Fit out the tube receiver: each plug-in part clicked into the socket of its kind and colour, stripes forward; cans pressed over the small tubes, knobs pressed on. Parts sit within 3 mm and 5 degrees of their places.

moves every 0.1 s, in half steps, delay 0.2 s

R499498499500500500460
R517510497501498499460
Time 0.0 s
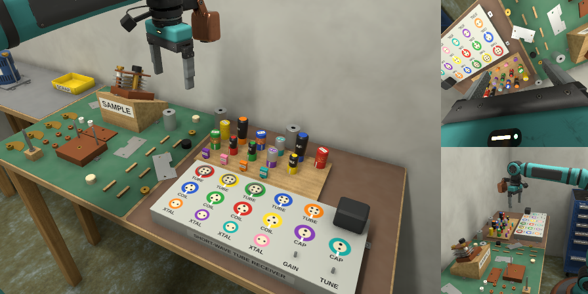C536 R474581427500600500430500572110

R547530494503494497460
R579552490507490496460
R602566487510486493467
R613572488511484492500
R618574486513484490500
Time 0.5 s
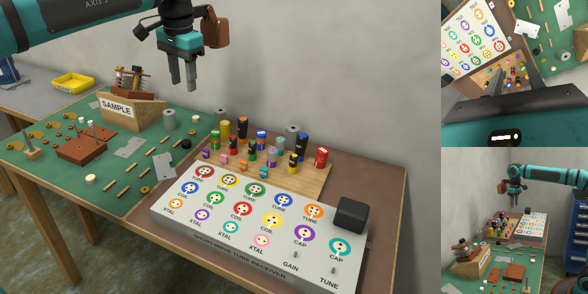C536 R484588426501600503427499569035

R616580488511484489500
R612586489513482487500
R599598490513482487500
R586608491514482489500
R565618493513482490500
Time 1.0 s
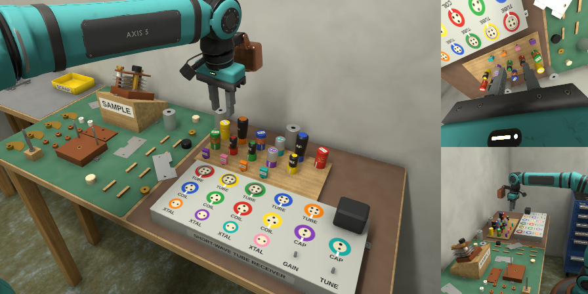C536 R507605424507599512419499559035

R547628497513484490500
R527624499510486490500
R511608500509488492500
R503580500506492494500
R500550500504494496500
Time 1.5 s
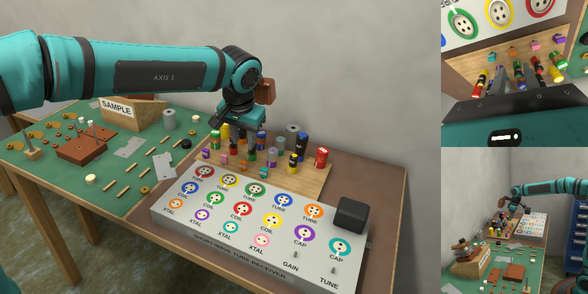C536 R517630424511597521413499550035

R500526500
hold
hold
hold
hold
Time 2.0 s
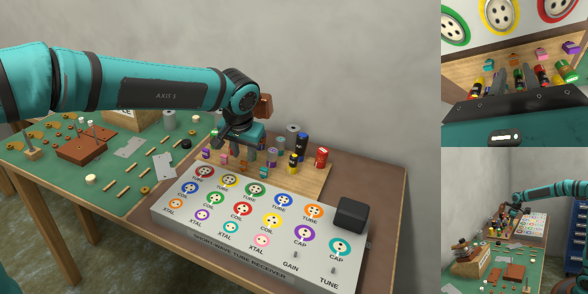C536 R517637424512597523412500547035

hold
hold
R496494499
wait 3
R499502499
R500516500500502500500
R500532503
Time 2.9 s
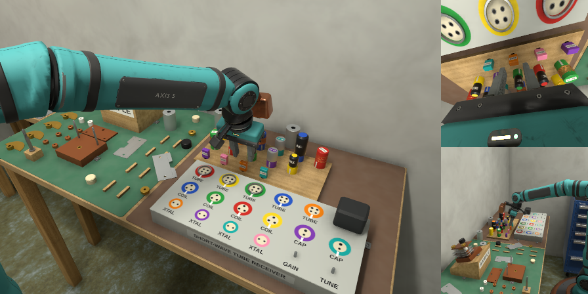C536 R517637424512597523412500547035

R500542503
R499540501
R499526499
R499512499
hold
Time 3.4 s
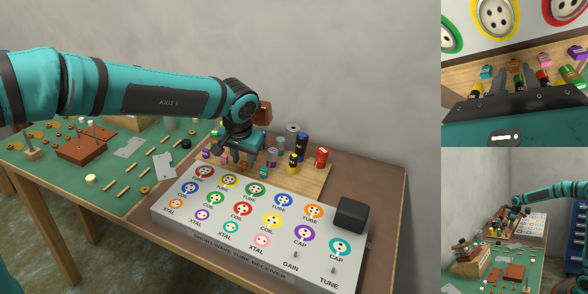C536 R517644424512597523412500548035

hold
hold
R497498500500500500465
hold
hold
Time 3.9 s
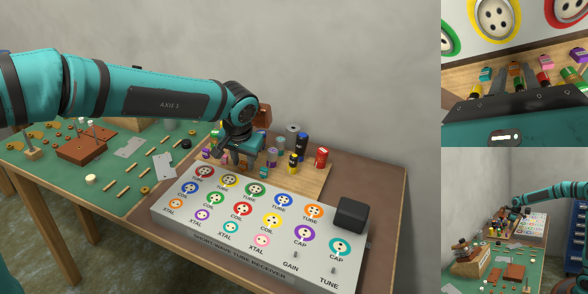C536 R517644424512597523412500548025

hold
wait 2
R499462499
R496430496
R476408478
R451412455
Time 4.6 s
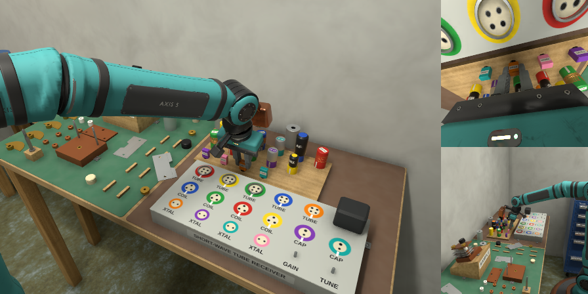C536 R517640424512597523412500548019

R426436432
R411458417
R402478408
R400488405
R397492405
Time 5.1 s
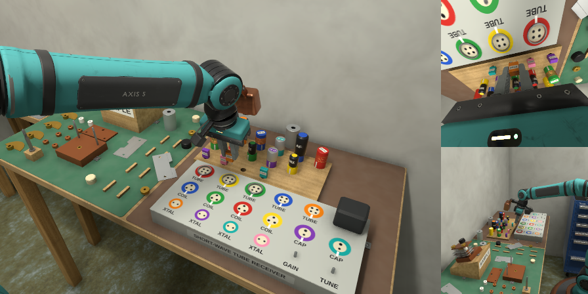C536 R504628412513596523412500548019

R397496405
R397498405
R400502408
R415512421
R432520438
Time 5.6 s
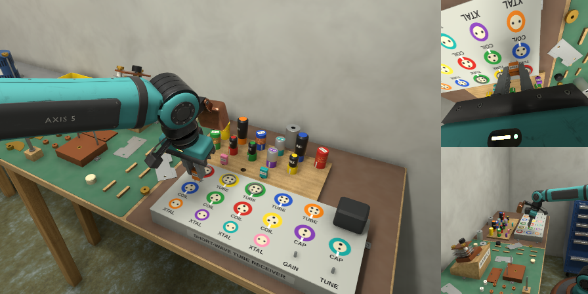C536 R483627392513596523412500548019

R458524463
R479520481
R493512493
hold
hold
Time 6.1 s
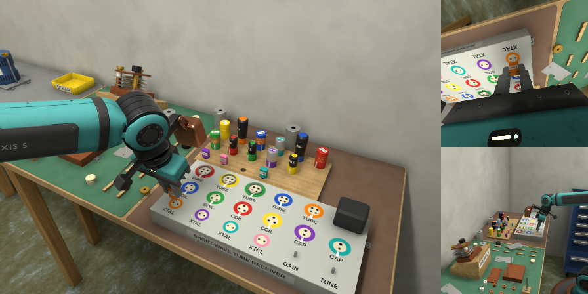C536 R474632384512597523412500548019

hold
R499504499
R500510500500502500500
R500518500
R500524500
R499534499
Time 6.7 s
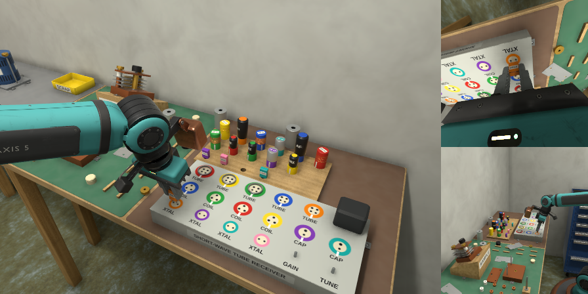C536 R474633384512597523413500549019

R497542497
R497536497499500501500
R497526497
R497510497
R497498497
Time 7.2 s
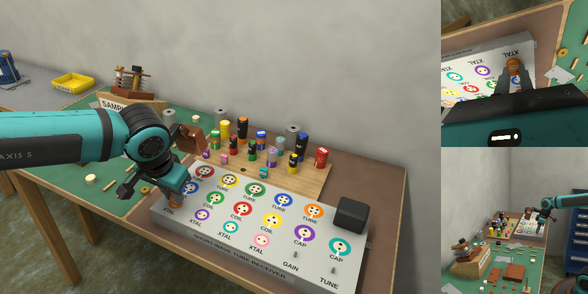C536 R474636384513596524413500549019

R497494497
hold
hold
R497494497
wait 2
R497494497500500500515
hold
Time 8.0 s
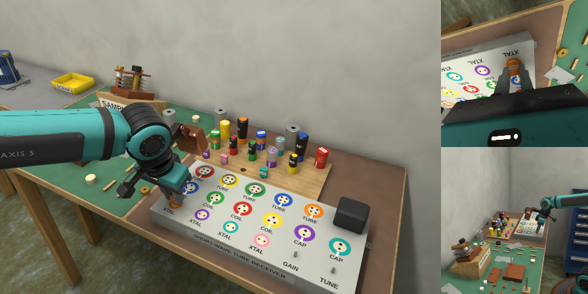C536 R474637384513597523413500549019

hold
hold
hold
hold
R499466501499500501500
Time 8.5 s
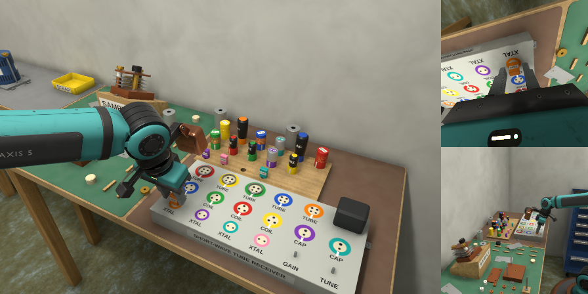C536 R474636384512597523413500549034

R501440510
R512436541496500501500
R521458577494500503500
R529484605494500503500
R533500618494498503500
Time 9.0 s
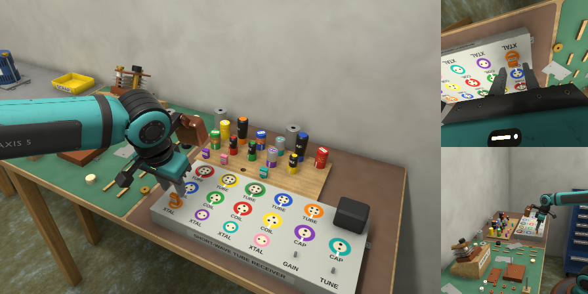C536 R475628388512597521413500549034

R533506621494498503500
R532510622494498503500
R532512622496500504500
R532514622496500504500
R533516618496500504500
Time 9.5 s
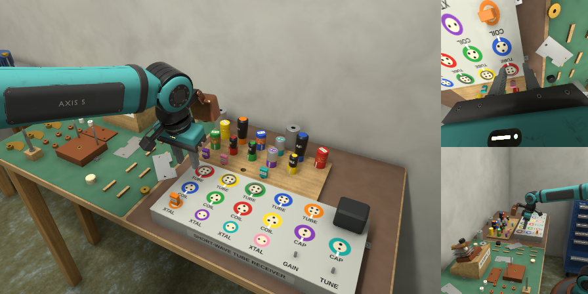C536 R482629412510598516412501548034

R532520614494498503500
R527526597
R520532575497500503500
R511528545499500501500
R505522520
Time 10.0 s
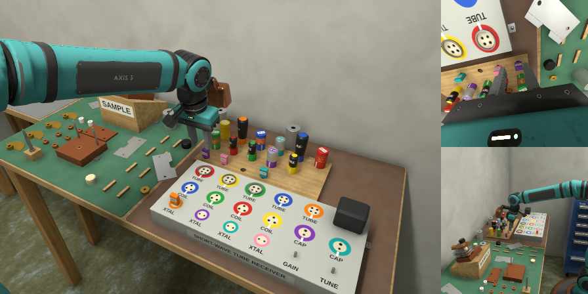C536 R489633435507599512412500547034

R501512504
hold
hold
hold
hold
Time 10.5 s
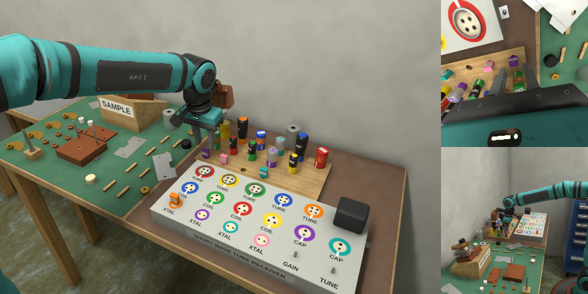C536 R490637439507599512412500547034

hold
R499516499
R499534499
R499544499500502500500
R501540499
R500526497
hold
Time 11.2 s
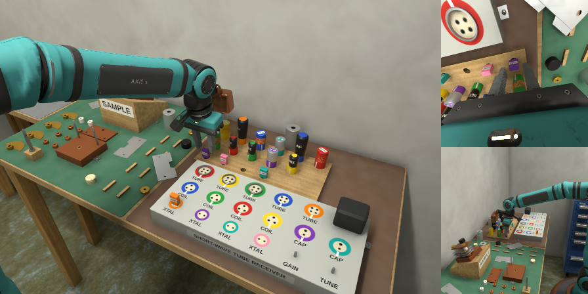C536 R490643439507599512412500548034

R499504499
hold
hold
R499498499500500500465
hold
hold
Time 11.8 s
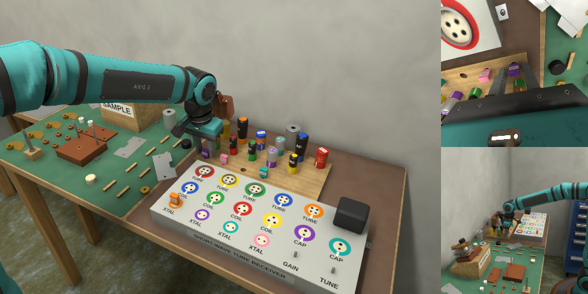C536 R490645439507599512412500548034

hold
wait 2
R499460499
R499426493
R501404463
R501412426
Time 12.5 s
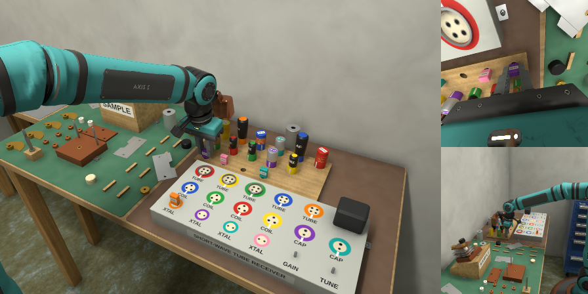C536 R490643439506599512412500548019

R502438390
R501462368
R501480357
R501488354
R500494353
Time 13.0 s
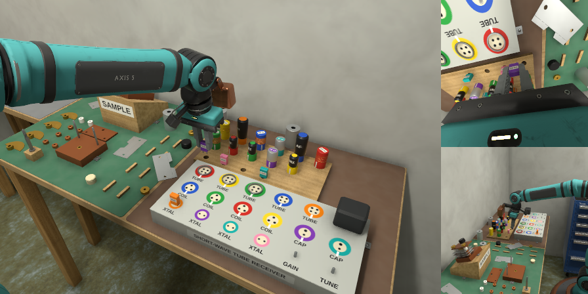C536 R490629421506599512412500548019

R500496353
R500498353
R501502357
R501512377
R502520401
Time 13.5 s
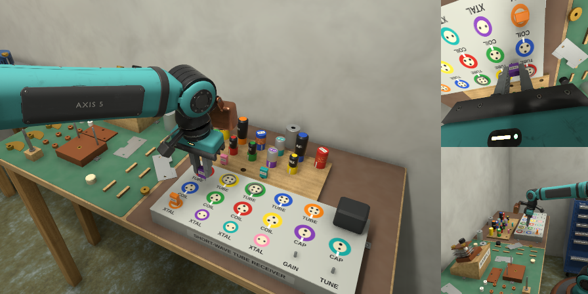C536 R491628392506599513412499548019

R500524439
R499522467
hold
hold
R499500499
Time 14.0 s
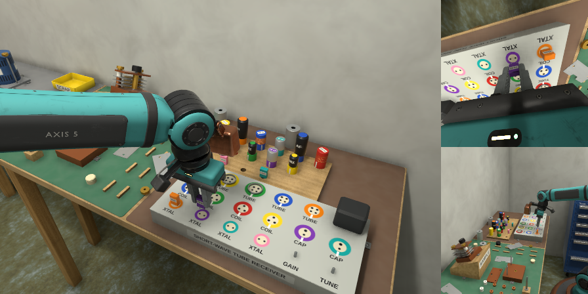C536 R491632376506599512412500548019

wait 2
R497504497
R496510496
R496518496
R497524497
R497532497
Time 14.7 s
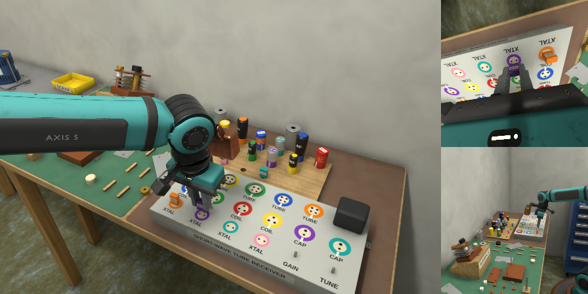C536 R491634375506599512412500548019

R499540499
R499536499
R499530499
R499510499
R499496499
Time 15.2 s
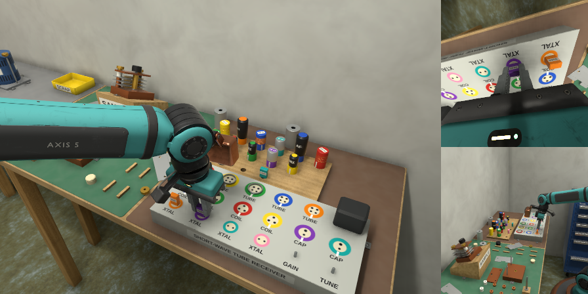C536 R490637375507599512412500548019

R499494499
hold
hold
hold
R497492497500500500515
hold
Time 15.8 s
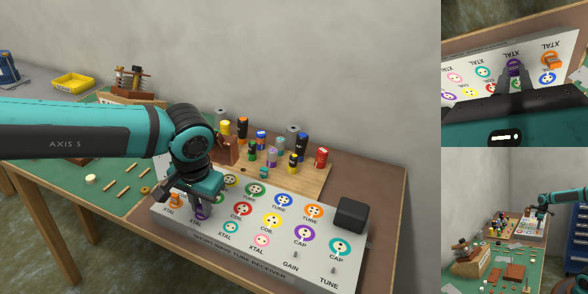C536 R491637375506599512412500548021

hold
hold
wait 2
R501468501
R507442507
R531438532
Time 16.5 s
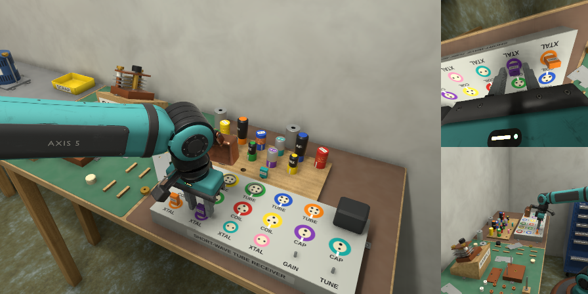C536 R490636375506599512412500548034

R556456557
R578482580
R588498591
R588506591
R586508592
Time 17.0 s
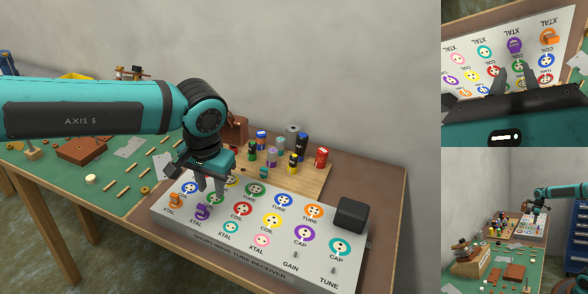C536 R500628385506599511412500548034

R588510591
R589512592
R588516591
R583520586
R570526575
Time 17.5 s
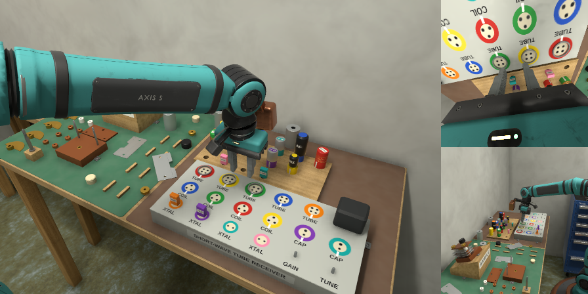C536 R520631405506599511412500548034

R553530557
R531528534
R514520514
R503512503
R499504499501498499500
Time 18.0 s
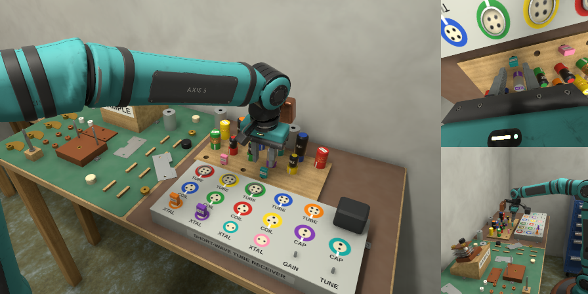C536 R531636416506599511412500548034

hold
hold
hold
R499516501
R499534501
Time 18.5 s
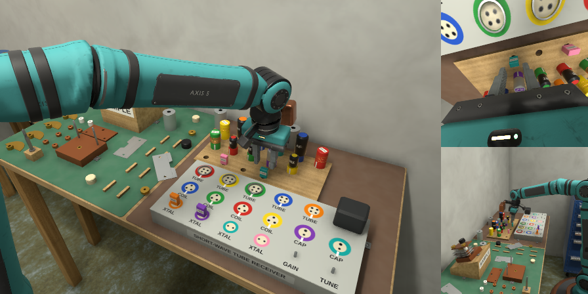C536 R531637416507599512412500547034

R500544500
R499540499
R499526499
hold
hold
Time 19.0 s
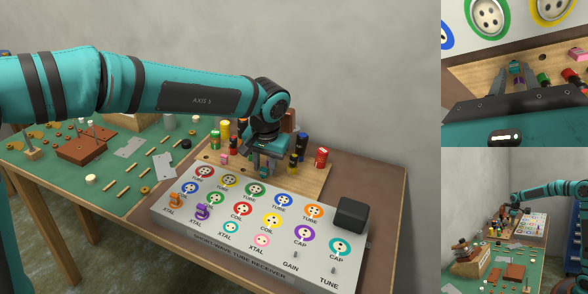C536 R531645417507599512412500547034

hold
hold
R499498499500500500465
hold
hold
hold
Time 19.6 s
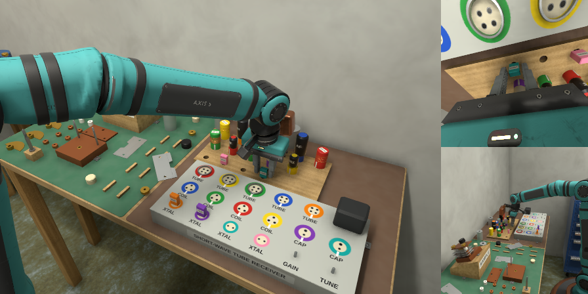C536 R531645417506599512412500547020

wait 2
R497464500
R496434496
R485410476
R474412450
R460432419
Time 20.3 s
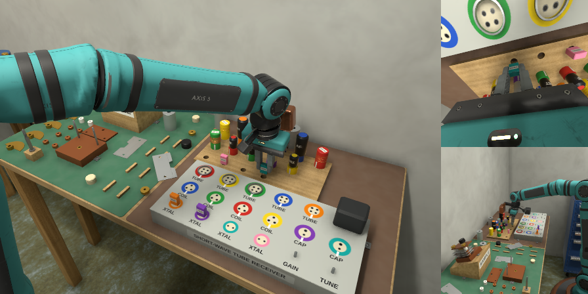C536 R530638416506599512412500547019

R449456399
R445476386
R441488382
R441492382
R441496382
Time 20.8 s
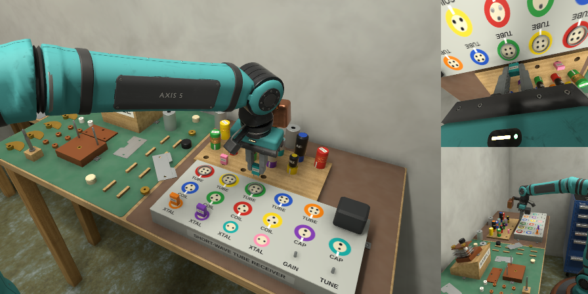C536 R521628396507599513412500547019

R441498382
R444502385
R452512402
R463520424
R475524454
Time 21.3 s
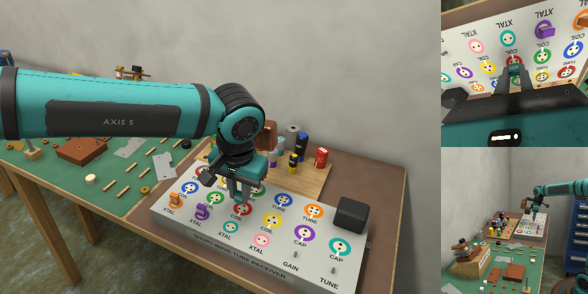C536 R510629373507599513412500547019

R489520477
R494512491
hold
hold
hold
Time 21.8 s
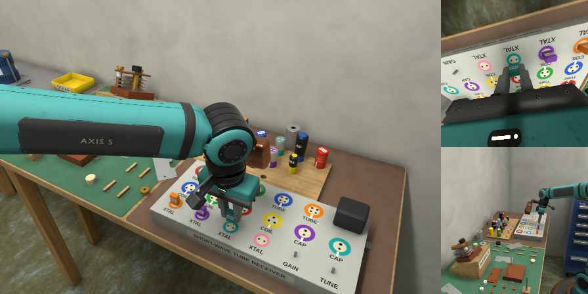C536 R507633367506599512412500547019

R497502497500502500500
R497508497
R497516497
R497524497500502500500
R499534499
R499540499
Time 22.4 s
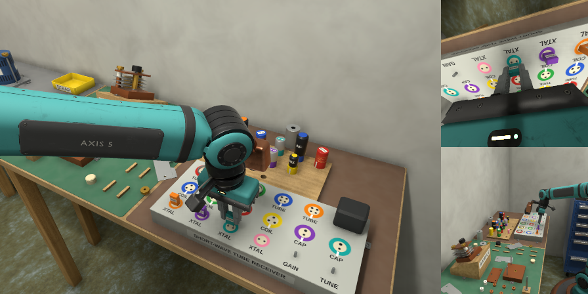C536 R507635367506599512412500548019

R499536499
R499526499
R499512499
R499498499
R499494499
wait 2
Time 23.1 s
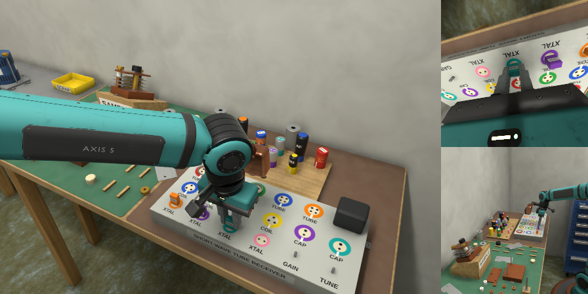C536 R507637367507599512413500549019

hold
R499494499500500500515
hold
hold
R497498500
hold
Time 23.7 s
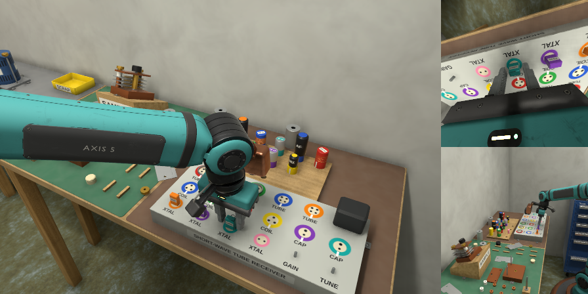C536 R507637367506599512413500549034

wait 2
R499462501
R497434511
R496432548503500497500
R494460592506500497500
R492488627506498497500
R492502641507498496500
